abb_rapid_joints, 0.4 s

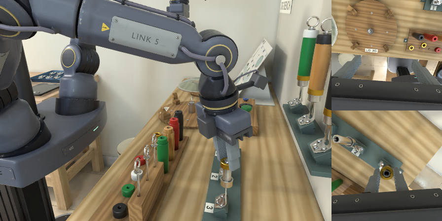R joints 10 50 24 67 -36 62 -21, 631 -177 136, 16 14 -98, 64 -76 0, 28. L joints -11 9 -11 86 -18 85 2, 428 293 321, 0 0 -100, 0 -100 0, 110. Torso joints 506. Base. Camera 637 -640 421, -26 89 -37, 96 27 -3
T_ROB_R: MoveAbsJ [9.6,49.7,24.0,67.0,-35.6,61.7,-20.5], vmax, fine, tool0;
T_ROB_R: g_MoveTo 28.2;
T_ROB_L: MoveAbsJ [-11.1,9.4,-10.5,86.0,-18.3,85.1,2.3], vmax, fine, tool0;
T_ROB_L: g_MoveTo 110.0;
Set_torso [505.9];
Set_base [0.0,0.0,0.0];

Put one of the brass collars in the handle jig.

T_ROB_R: MoveAbsJ [10.3,52.1,22.8,68.6,-36.5,57.6,-20.0], vmax, fine, tool0;
T_ROB_R: g_MoveTo 0.0;
Set_base [-0.1,-0.1,0.0];
